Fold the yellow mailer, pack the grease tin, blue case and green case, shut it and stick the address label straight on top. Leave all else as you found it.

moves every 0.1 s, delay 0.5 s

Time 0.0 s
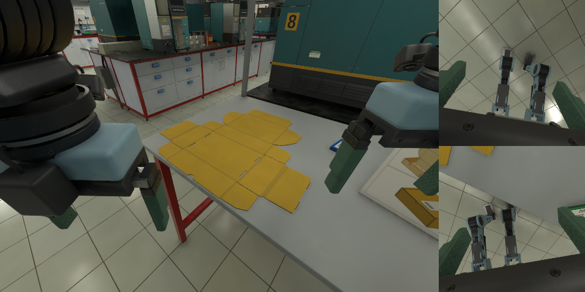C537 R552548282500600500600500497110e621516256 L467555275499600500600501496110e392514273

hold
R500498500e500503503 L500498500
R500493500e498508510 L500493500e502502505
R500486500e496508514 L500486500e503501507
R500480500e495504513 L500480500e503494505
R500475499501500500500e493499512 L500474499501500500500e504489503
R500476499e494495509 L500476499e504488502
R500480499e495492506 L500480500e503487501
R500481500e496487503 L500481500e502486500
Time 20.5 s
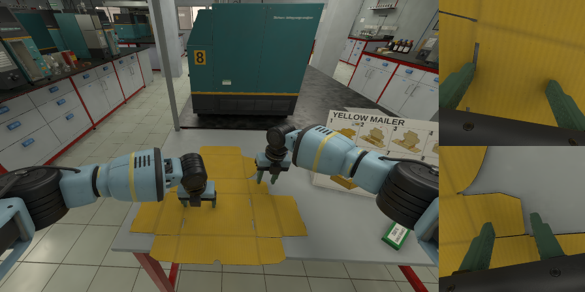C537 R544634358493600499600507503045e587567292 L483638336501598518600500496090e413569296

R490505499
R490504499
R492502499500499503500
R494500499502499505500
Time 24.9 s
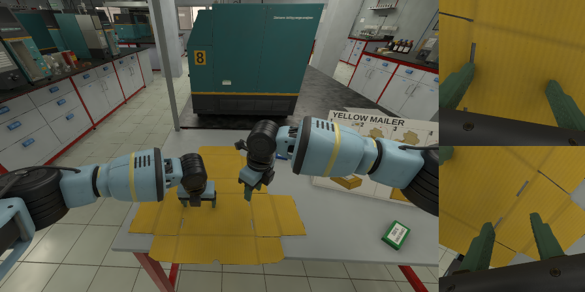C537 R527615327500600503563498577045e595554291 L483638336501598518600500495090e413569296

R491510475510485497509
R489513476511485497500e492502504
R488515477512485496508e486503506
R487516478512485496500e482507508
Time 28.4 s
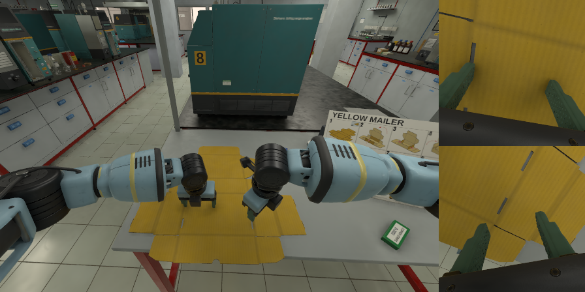C537 R531618322504599513579489561058e601558288 L483638336501598519600500495090e413570296

R510500524496519504500
R509501524495518504500
R509503529497514503500
R509508535498510502500
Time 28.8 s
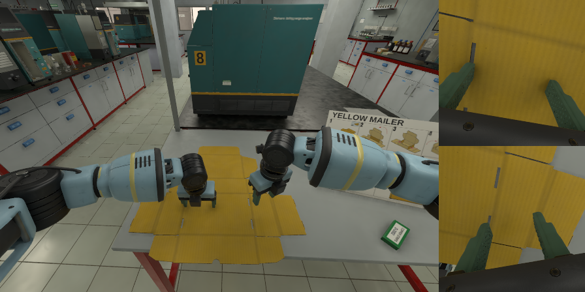C537 R537618332500600506593498538052e602559287 L483638336501598519600500495090e413570296

R508519539499505501500
R506529539
R504522525
R501508510
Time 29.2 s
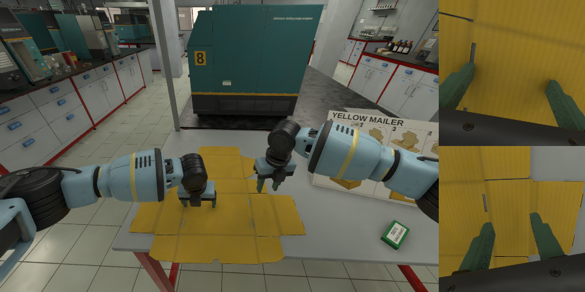C537 R541618342494600500599506511045e599561289 L483638337501598519600500495090e413570296

hold
hold
hold
hold
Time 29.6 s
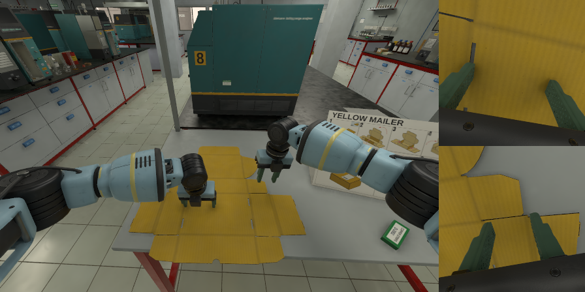C537 R544627357493600499600507504045e588565293 L483638337501598519600500495090e413570296

R500502502
R500503503
hold
hold
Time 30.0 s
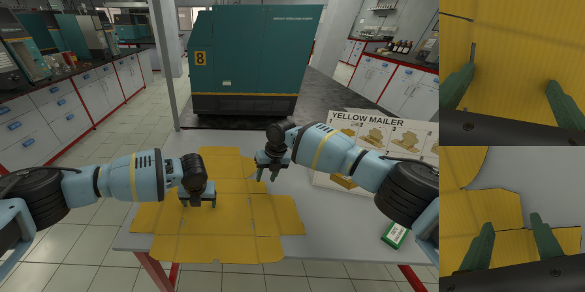C537 R544627358493600500600507505045e588565293 L483638337501598519600500495090e413570296

hold
R501503502
R500507502
R498518502
R497526502e493509501
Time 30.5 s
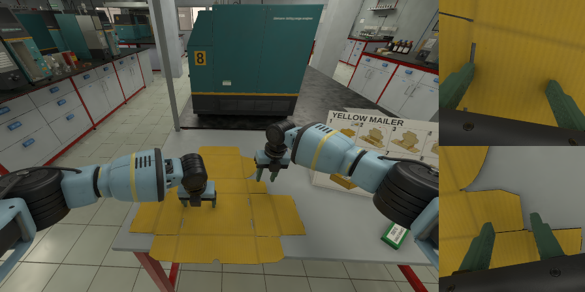C537 R544628358493600500600507505045e587565293 L483638337501598519600500495090e413570296

R499524501
R499516501
R498509502
R495506502
R493506502
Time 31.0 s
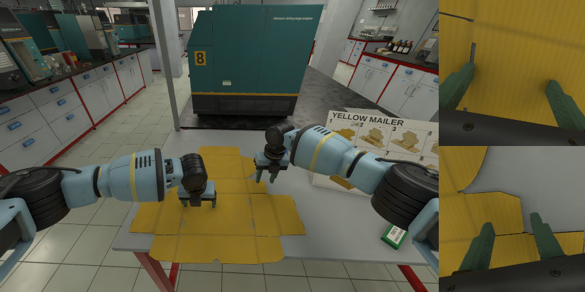C537 R544633359493600500600507505045e585568293 L483638337501598519600500495090e413570297

R491505502
R490504502
R492503502500500503500
R494500501502500506500
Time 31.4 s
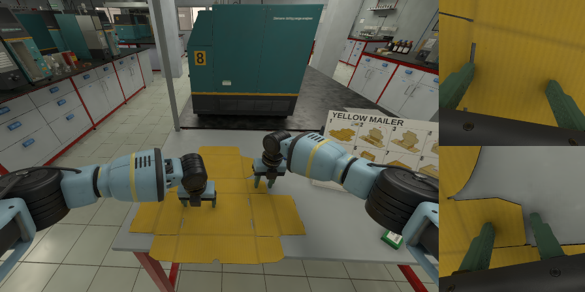C537 R543637359494600500600506505046e584569294 L483638337501598519600500496090e413570297

R496498501505499509500
R497496501509499512500
R497494501511499514500
R497492501512499514500
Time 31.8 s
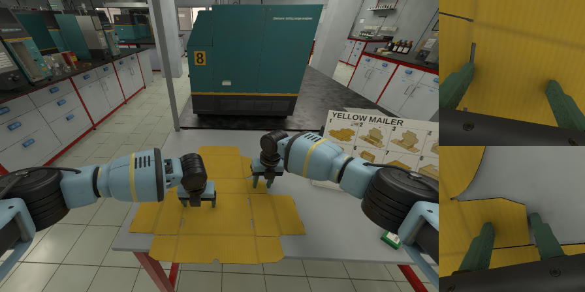C537 R542637359495600500600505504046e583569294 L483638337501598519600500496090e413570297

R496492501512500513500
R495492502508505511500
R494491503504510510500
R492490504501512509500e508498496
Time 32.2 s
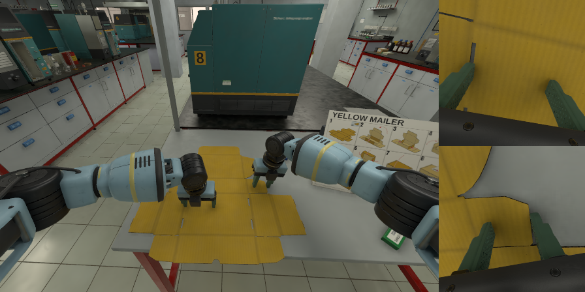C537 R541636358482598510598517506046e595571289 L483638336501598519600500496090e413570296

R489489504499511509500 L500514500
R483484503495503507500
R478481501490495506500
R475483502489492503500
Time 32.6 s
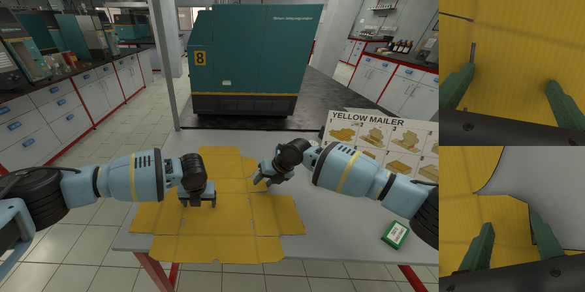C537 R541632359468591525595532504046e605573283 L483638337501598519600500496090e413570296

R474489502489492500500
R472495501489493498500
R470500501490494495500
R471506502493497492500
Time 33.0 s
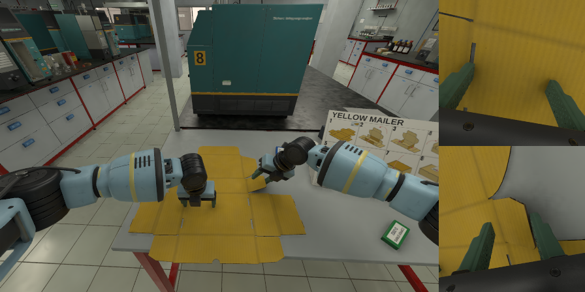C537 R536626359461589525591541494045e602571285 L483638337500598519600500496090e413570296

R473511502497499490500
R477517502499500489500
R480523502500500488500
R486527502500500486500
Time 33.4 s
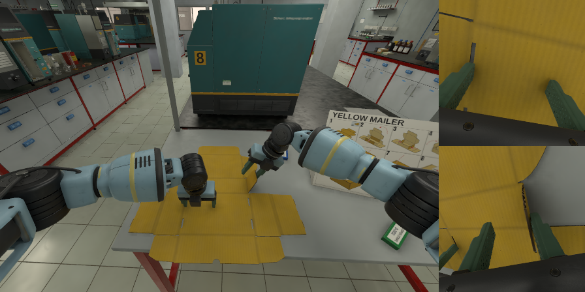C537 R525621359460592505592540497045e586568293 L483638336500598519600500496090e413570296

R493526501500499486500
R501504501500495486500
R508479502500490486500e483479502
R514467503500487489500
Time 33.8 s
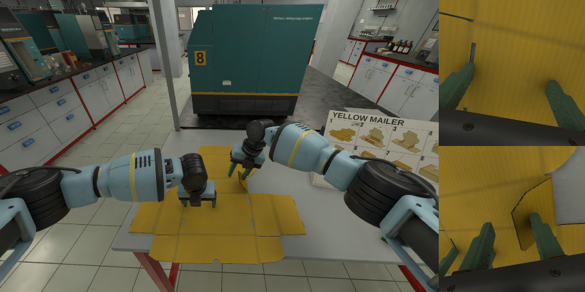C537 R514626360474597500597526497045e569567296 L483638336500598519600500496090e413570296

R518470500500485493500
R523473495500483498500
R525475490499482502500
R520483484499481504500
